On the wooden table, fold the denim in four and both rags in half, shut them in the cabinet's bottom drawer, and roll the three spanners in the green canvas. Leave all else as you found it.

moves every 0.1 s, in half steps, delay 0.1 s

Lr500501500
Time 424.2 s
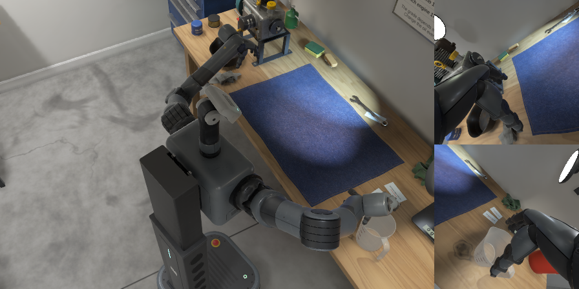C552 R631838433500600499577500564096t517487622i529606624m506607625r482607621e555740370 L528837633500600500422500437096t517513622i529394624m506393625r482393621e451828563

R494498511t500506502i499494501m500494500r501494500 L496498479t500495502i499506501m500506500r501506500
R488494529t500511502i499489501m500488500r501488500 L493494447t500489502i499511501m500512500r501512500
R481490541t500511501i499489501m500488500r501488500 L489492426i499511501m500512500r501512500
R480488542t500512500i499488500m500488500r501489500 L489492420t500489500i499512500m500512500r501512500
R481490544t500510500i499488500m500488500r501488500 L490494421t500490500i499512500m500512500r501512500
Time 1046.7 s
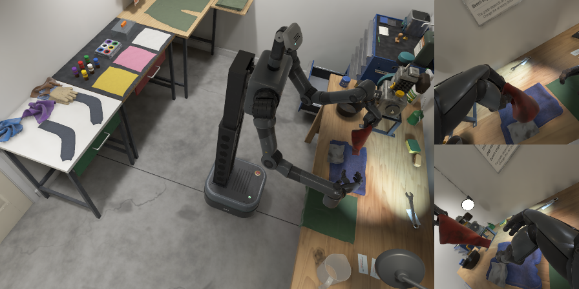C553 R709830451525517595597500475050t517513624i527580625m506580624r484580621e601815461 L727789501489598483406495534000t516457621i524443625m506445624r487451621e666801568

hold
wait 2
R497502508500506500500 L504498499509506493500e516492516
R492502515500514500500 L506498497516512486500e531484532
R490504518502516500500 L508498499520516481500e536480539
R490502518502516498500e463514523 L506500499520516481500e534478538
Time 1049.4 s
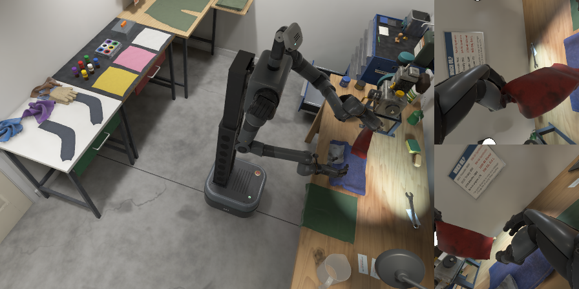C553 R701833471577510563563500423050t517513624i527580625m506580624r484580621e566822492 L739790501569563536451504587000t516457621i524443625m506445624r487451621e682788588

R495502511 L504502501511510490500
L500500500504504497500
L500500498
L500500498
hold
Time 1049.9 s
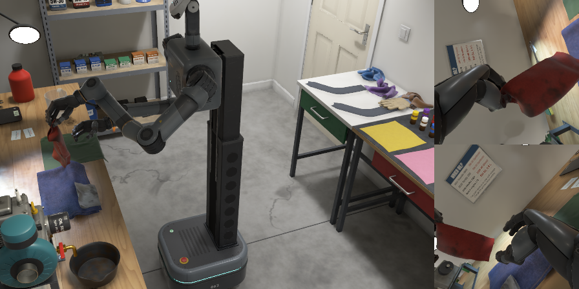C534 R349788701477509403403500523050t517513624i527580625m506580624r484580621e467777772 L338745653466553422592500461000t516457621i524443625m506445624r487451621e440742624

hold
hold
L501500498
L501500498
hold
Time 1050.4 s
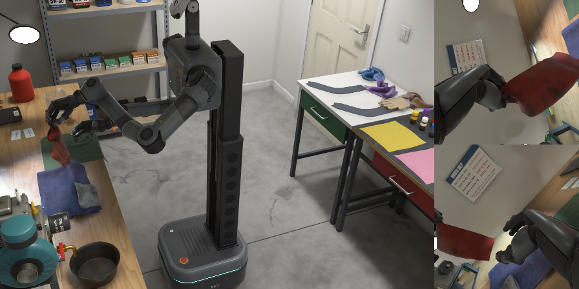C534 R349788701477509403403500523050t517513624i527580625m506580624r484580621e467777772 L338745653467553422592500461000t516457621i524443625m506445624r487451621e440742624

hold
hold
hold
hold
hold
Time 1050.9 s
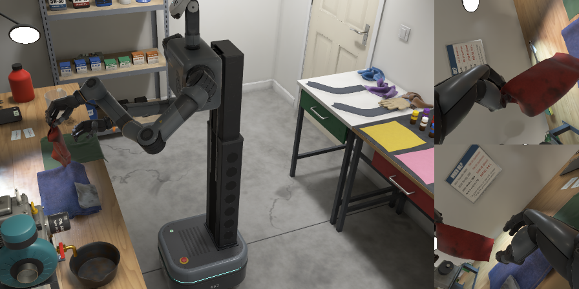C534 R349788701477509403403500523050t517513624i527580625m506580624r484580621e467777772 L338745653467553422592500461000t516457621i524443625m506445624r487451621e440742624

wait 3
R500498500t500499500 L502498501
R493498500500492500500t500497500i500502500m500502500r500502500e471504536 L506496502500504500500
R486498500500482500500e439504577 L512496503498510499500
R482498502498478499500t500498500r500502500e422496590 L513496506498510499500
R480496501498478499500e422488578 L512494508500510500500
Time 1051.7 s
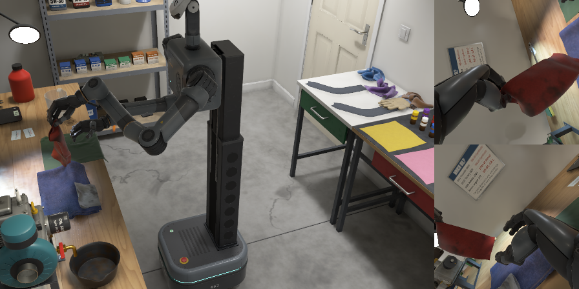C534 R347788700488508401401500512054t517511624i527582625m506582624r484582621e456777784 L340744654463553424590500456000t516457621i524443625m506445624r487451621e442742622

R480496501498478499500e419482571 L514496504500510500500
R483496501499478502500 L516496501500510500500
R484496499499478502500 L515496503500512500500
R481496500498480499500 L514494504500512500500
R481494500498478499500 L514496504500510500500
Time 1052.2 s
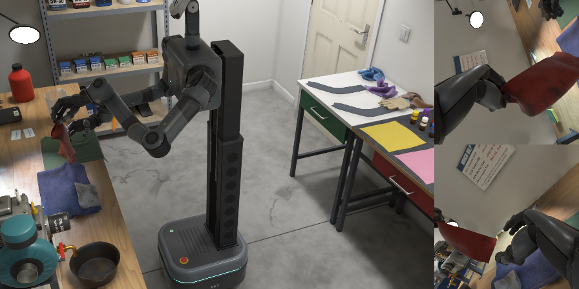C534 R343787700506507400400500494054t517511624i527582625m506582624r484582621e439773797 L343743655455553428585500447000t516457621i524443625m506445624r487451621e446743619

R484494499497478501500 L512496503500510500500
R484496499497478501500 L512494503500510500500
R484498499498478499500 L514494504500510500500
R482496498500478500500 L514496504500510500500
R482496498499478502500 L514496504500510500500
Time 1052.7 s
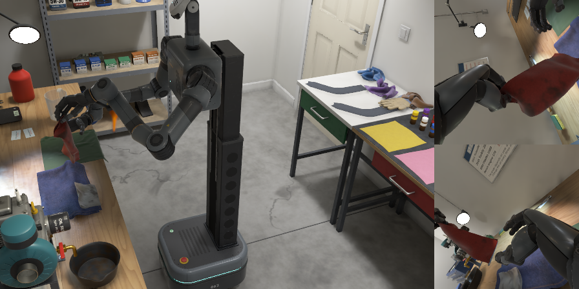C534 R339787700526505404404501474054t517511624i527582625m506582624r484582621e429772793 L347742656449553432580500439000t516456621i524443625m506445624r487451621e450743615

R482496498497478501500 L514496504500510500500
R483496496498480499500 L514496504500510500500
R483498496500480500500 L512496503500512500500
R484498499500478500500 L513494502500512500500
R482496498500478500500 L515494503498510499500
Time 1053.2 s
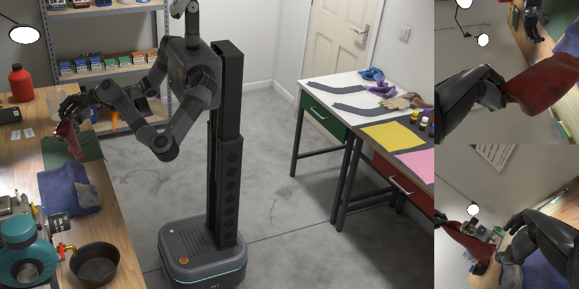C534 R334786700545504411411500455054t517511624i527582625m506582624r484582621e416768787 L350741658442553438573500432000t516456621i524443625m506445624r487451621e454742612

R483496496499480502500 L514496504498510499500
R491498499499488502500 L508498503
hold
hold
hold
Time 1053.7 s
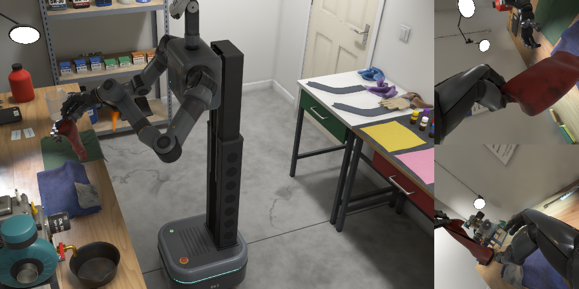C534 R332785700555504417417500445054t517511624i527582625m506582624r484582621e407764782 L352740658439553441569500428000t516456621i524443625m506445624r487451621e457741610

R500500500
hold
R498500499 L497502501
R498500499 L497500501
hold
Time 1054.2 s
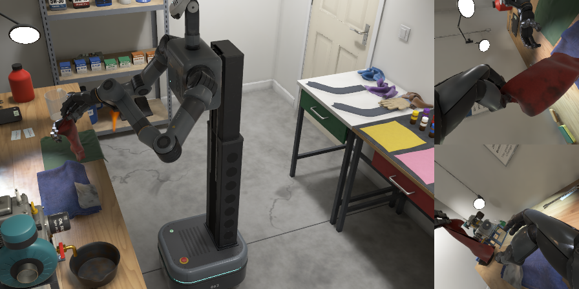C534 R332785700555504417417500445054t517511624i527582625m506582624r484582621e407764782 L352740658439553441569499428000t516456621i524443625m506445624r487451621e457741610

hold
hold
hold
hold
R511500483500496500500
R520500466500494500500
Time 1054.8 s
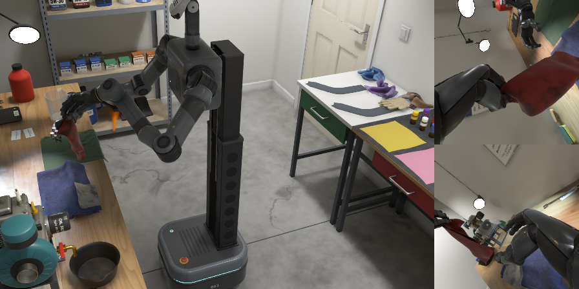C534 R332785700555504417417500445054t517511624i527582625m506582624r484582621e407764782 L352740658439553441569500428000t516456621i524443625m506445624r487451621e457741610

R524498456500494500500
R523498458500494500500e498500489
R525500459500494500500
R523500462500494500500
R523500462500494500500
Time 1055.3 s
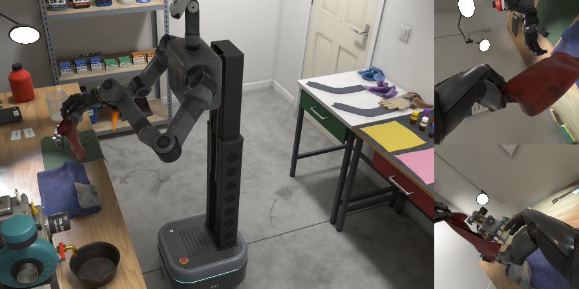C534 R338785689560504420420500440054t517511624i527582625m506582624r484582621e407764778 L352740658439553441569500428000t516456621i524443625m506445624r487451621e457741610

R523500465500494500500
R523500465
R523500465500496500500
R522500467500494500500
R521500468
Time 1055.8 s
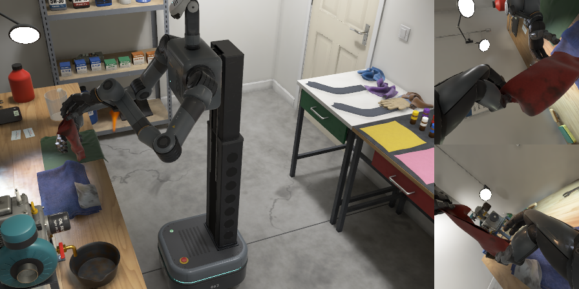C534 R344785679564503423423500436054t517511624i527582625m506582624r484582621e408766774 L352740658439553441569500428000t516456621i524443625m506445624r487451621e457741610

R512500482500498500500
hold
hold
hold
hold
R501500498t500503500i500497500m500497500r500497500
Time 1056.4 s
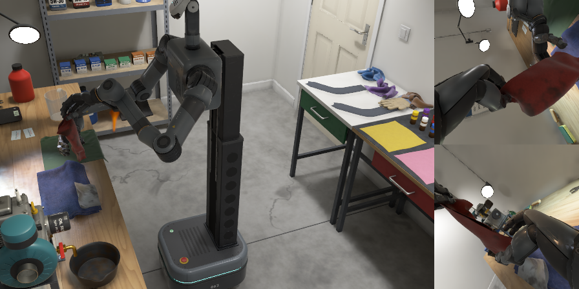C534 R347785675565503424424500435054t517511624i527582625m506582624r484582621e408766772 L352740659439553441569500428000t516456621i524443625m506445624r487451621e457741610

R502500497t500505500m500499500r501494500
R503500495t501517498i499491499m500495499
Rt500504500i500496500m500496500r500497500
R502498497t500503500i500495500m500495500r500495500
R501498496t499501501i500496501m500494501
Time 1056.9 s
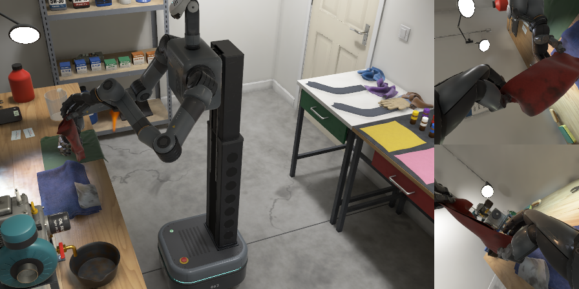C534 R348785674565503424424500435039t517520623i526575625m506577624r485576621e408766772 L352740659439553441569500428000t516456621i524443625m506445624r487451621e457741610

Rr500495500
Rt500504500i500495500m500495500r500495500
Rt500504499m500498499
Rt501511498i499493499m500496499
Rt500501500i500499500m500498500
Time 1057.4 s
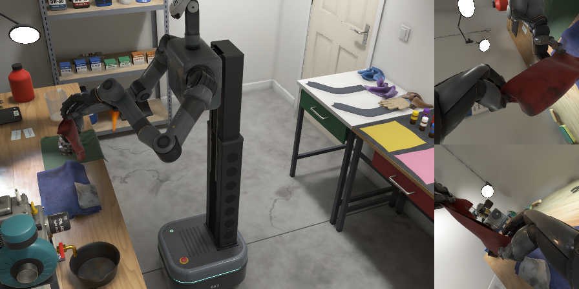C534 R347785674565503424424500435029t517524623i526569625m506571624r485570621e408766772 L352740658439553441569500428000t516456621i524443625m506445624r487451621e457741610

Rt500503499i500497499r500496500
Rt500498501i500499500r500498500
Rt500501500r500497500
Rt501511498i499493499m500496499
Rt500500501i500499500m500498500
Rt500503500i500498500
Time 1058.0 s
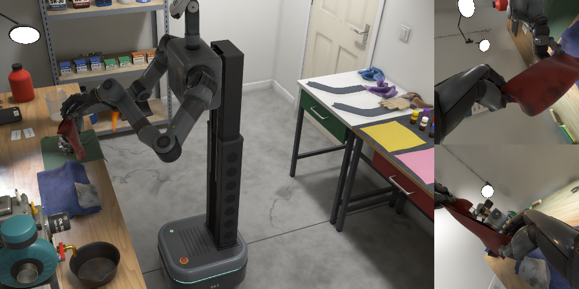C534 R347785674565503424424500435020t517530623i525565624m506569624r486566621e408766772 L352740658439553441569500428000t516456621i524443625m506445624r487451621e457741610

Rt501509497i500495498m500497499r500495500
Rt500501500i500499500m500496500r500497500
Ri500500501m500496500r500497500
Rt499494502i500504502m500502501r500498500
Rt500508498i500496499m500499499r500497500
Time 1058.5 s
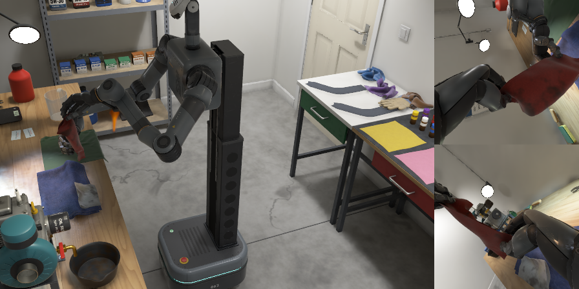C534 R347785674565503424424500435011t517535622i525561624m506564624r486563621e408766772 L352740658439553441569500428000t516456621i524443625m506445624r487451621e457741610

Rt500499500i500499500m500498500r500501500
Rt501507498i500495498r500497500
Rt502516494i499490497m500494499r500497500
Rt504530486i499482493m500491496
Rr500497500
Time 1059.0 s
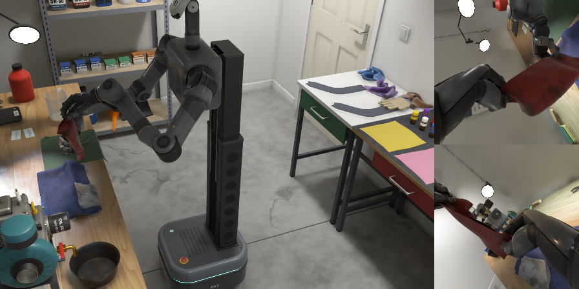C534 R347785674565503424424500435002t518540621i524557623m506561624r486559621e408766772 L352740658439553441569500428000t516456621i524443625m506445624r487451621e457741610

Ri499483493m500494497r500498500
Rt504523488m500494498r500498500
Rt504524487i498481492m500493498r500498500
Rr500498500
Rt505524487i498480492m500492497r500498500
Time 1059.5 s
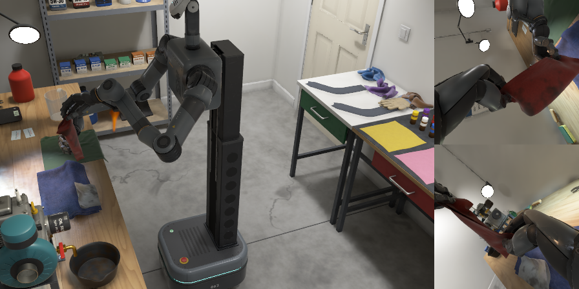C534 R347785674565503424424500435000t517545620i525558624m506558623r487556621e408766772 L352740658439553441569499428000t516456621i524443625m506445624r487451621e457741610

Rt505525487
Rr500499500
Rt505526486i498479491m500492497r500499500
Rr500499500
R499500502502500501500r500499500 L500500500502500501500
R494496508507504504500t505527486r500499500 L498504496509494501500
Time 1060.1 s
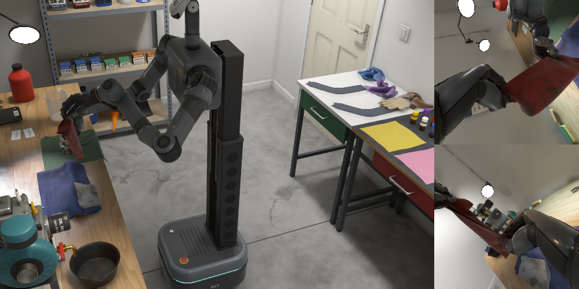C534 R347785674565503424424500435000t516544620i524558625m506557623r487553621e408766772 L352740659439553441569500428000t516456621i524443625m506445624r487451621e457741610

R489490517512506510500m500491496r500499500 L497508493516486501500
R486490522514508514500i498478490 L494510494519484500500
R483488522516508515500t505527485r500499500 L494510494519484500500
R484490521516508513500 L496510492519482500500
R484488521516508513500 L496510492519482500500
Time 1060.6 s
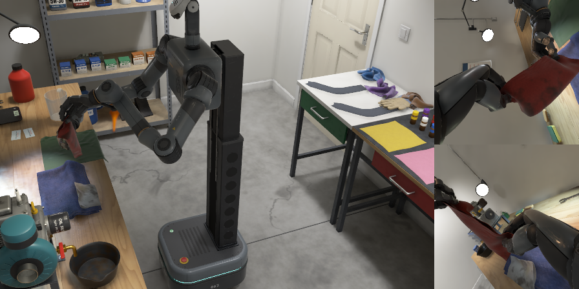C534 R343783679559521422420499440000t516545621i524558625m506557624r487552621e408765780 L351743657447562442579512440000t516456621i524443625m506445624r487451621e457746614

R485488519514508514500e495488537 L493510493519484500500
R486488517514508514500 L494510494519484500500
R486488517514508514500 L495512497519484500500
R486488517514508514500 L494512494519484500500
R485486519516508513500 L494512494519484500500
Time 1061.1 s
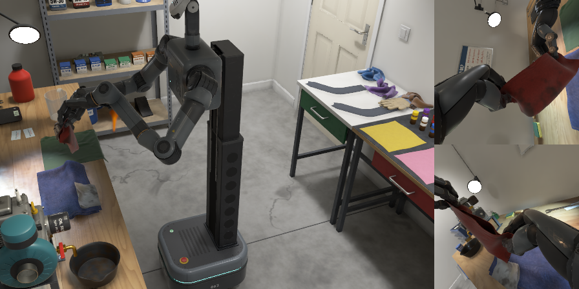C534 R339781684550538422417496445000t516545621i524558625m506557624r487552621e407762788 L349746655455571447586520454000t516456621i524443625m506445624r487451621e456750617

R486486517516508513500 L494510494518484502500
R487486516516508515500 L493512496519484500500
R488486514514508514500 L493514496519484500500
R488486514514508514500 L493514496519482500500
R487486516514508514500 L493514496519482500500
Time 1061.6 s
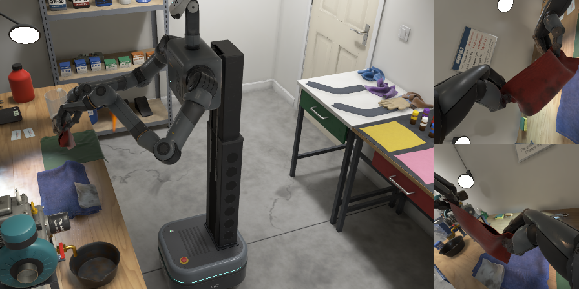C534 R335777688536556426413492451000t516545621i524558625m506557624r487552621e405758795 L348750654463581455593528475000t516456621i524443625m506445624r487451621e455755623

R487484513516508513500 L492514497518484502500
R487486513516508513500 L492514497518484502500
R488484511516508515500 L494516498519484500500
R490484512516508515500 L494518498519484500500
R488484511514508514500 L491516499519484500500
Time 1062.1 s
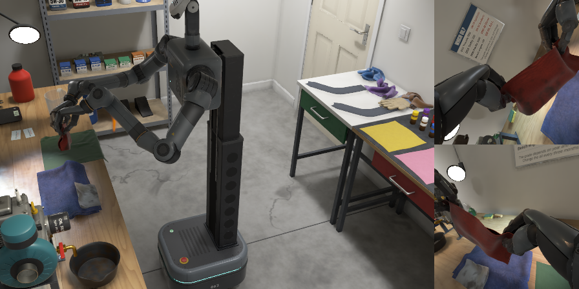C534 R331773692523571433411487456000t516545621i524558625m506557623r487552621e405756798 L346755654469588465595531495000t516456621i524443625m506445624r487451621e454758629

R489484509516508513500 L491514499519484500500
R489484509516508513500 L493516500519484500500
R490484508514508514500 L493518500519482500500
R490486508514508514500 L492516502519482500500
R491484506514508514500 L491516503516484501500
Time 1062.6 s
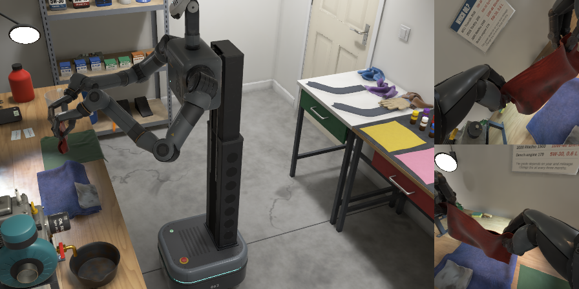C534 R328770695509581442410482460000t516545621i524558625m506557623r487552621e404755798 L344759654473593475594531514000t516456621i524443625m506445624r487451621e453761633

R491484506514508514500 L491518503516484501500
R491484506516508513500 L492518502519484500500
R492484504516508513500 L491518503519484500500
R493484503514506514500 L491516503518484502500
R496490502509504508500 L496510502512490501500m500511495
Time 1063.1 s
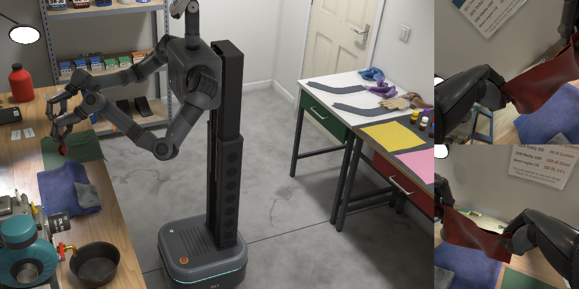C534 R325765697493589455410475464000t516545621i524558625m506557623r487552621e402754797 L341764655475596489590527535000t515456621i524443625m506445624r487451621e452763641

hold
hold
Lt506472485
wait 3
L500500500
R500508500e501510498 L500508500e500504493
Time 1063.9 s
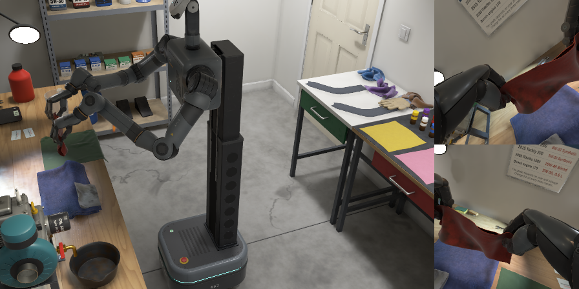C534 R324765697492589456410474464000t516545621i524558625m506557623r487552621e402754796 L341765656476597490589526536000t515456621i524443625m506445624r487451621e451763641

R500522500e501524498 L500522500e500518493
R500536500e500536500 L500536500e501534498
R500548500e503542499 L500546500e502542501
R499552502e503544499 L500550500e504544501
R500546500e503542499 L500546500e503542499
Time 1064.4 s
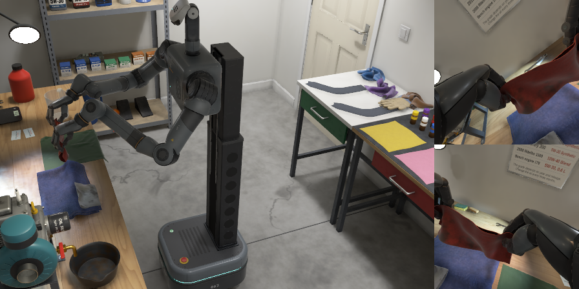C534 R324775697492589456410474464000t516545621i524558625m506557623r487552621e402764796 L341775656476597490589526536000t515456621i524443625m506445624r487451621e452772640

R501540498e500540500 L500542500e500540500
R503536499e500540500 L500538500e500540500
R500538500e500540500 L500538500e500540500
R500538500e500540500 L502538501e500540500
R500540500e500540500 L502540501e500542500
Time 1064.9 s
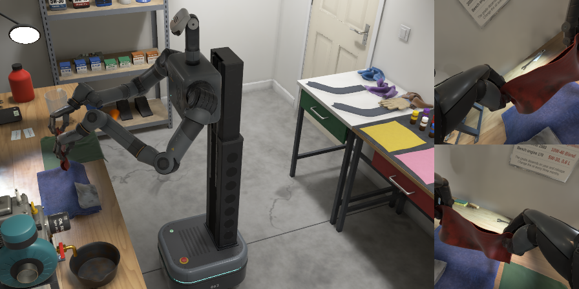C534 R324785697492589456410474464000t516545621i524558625m506557623r487552621e402773796 L341785655476597490589526536000t515456621i524443625m506445624r487451621e452781640

R500536500e497540501 L500538500e500540500
R500528500e494536501 L500528500e496538499
R500514500e497522501 L500514500e496524499
hold
R502498501
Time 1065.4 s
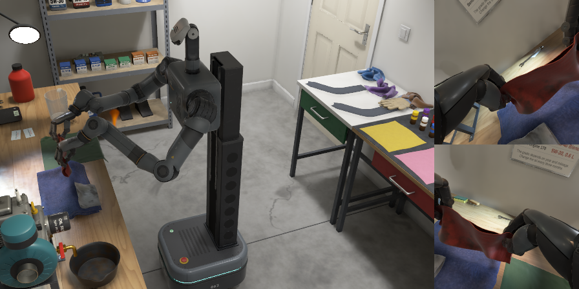C534 R324792697492589456410474464000t516545621i524558625m506557623r487552621e402782796 L341793656476597490589526536000t515456621i524443625m506445624r487451621e451791640

R502500501502500501500
hold
L500500500
hold
hold
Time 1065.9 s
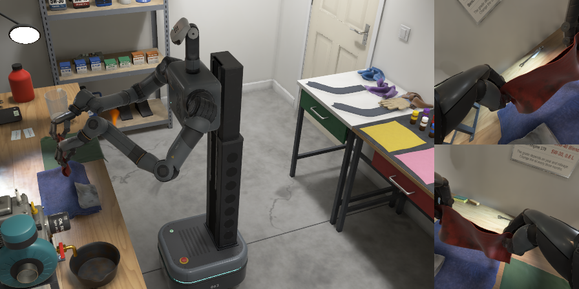C534 R324792697492590457410474464000t516545621i524558625m506557623r487552621e402782796 L341792656476597490589526536000t515456621i524443625m506445624r487451621e451790640

hold
R509508487498500503500 L510508485498500506500
R518518473496500509500 L519518472496500509500
R522522467495498511500 L525524466496500509500
R520520466495498511500 L526522464498500511500
R518522469495500511500 L525522466497500512500
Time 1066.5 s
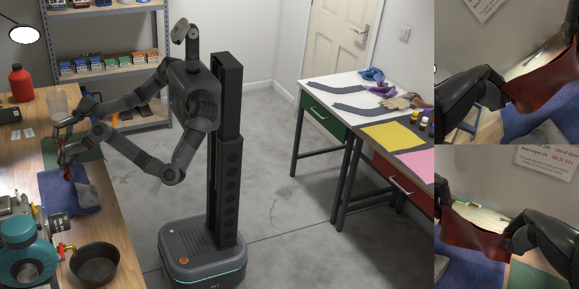C534 R328796692486588454412468464000t516545621i524558625m506557623r487552621e405786794 L345796650470595488588532536000t515456621i524443625m506445624r487451621e458793638

R519522472495500511500 L524522468497500512500
R520520470495498511500 L522522467496500509500
R519522472495498511500 L523522469496500509500
R513520484495500511500 L518522483497498512500
R509520497494500513500 L514522497496498514500
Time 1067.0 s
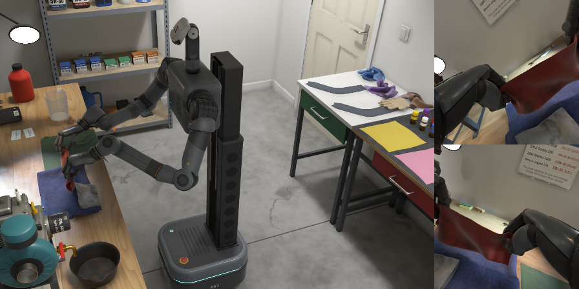C534 R332801684478584450417457465000t516545621i524558625m506557623r487552621e411792788 L350802641460590485584543535000t515456621i524443625m506445624r487451621e472797634

R508518506495500516500 L511520505495500516500
R508520506493500514500 L510520507495500516500
R509518504494500513500 L511520505496500514500
R509518504494498513500 L512520503496500514500
R507518504493498514500 L512520503496500514500
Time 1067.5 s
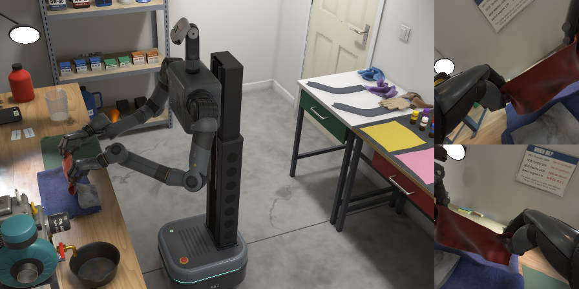C534 R334806684468577445423445467000t516545621i524558625m506557623r487552621e421798787 L353807642448583481577555533000t515456621i524443625m506445624r487451621e481800637

R509520504493500514500 L513520506496500514500e528508512
R513520506496500514500 L514520507496500514500
R516520505496498514500 L519522508496500514500
R514520507494498513500 L521522509496500514500
R516522508492500512500 L519522508496500514500
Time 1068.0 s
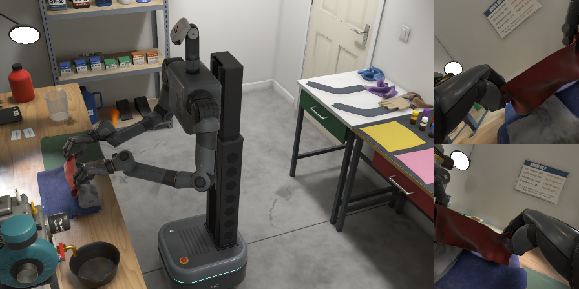C534 R337811685459570441432434469000t516545621i524558625m506557623r487552621e434803784 L357812644438575478569566531000t515456621i524443625m506445624r487451621e490802642

R516522508494500513500 L519524508496500514500
R517522507495498511500 L522524507497500512500
R520526506496498509500 L523526508496500509500
R519528508496498507500 L522530510497500508500
R519528508497498505500 L522532510500500507500
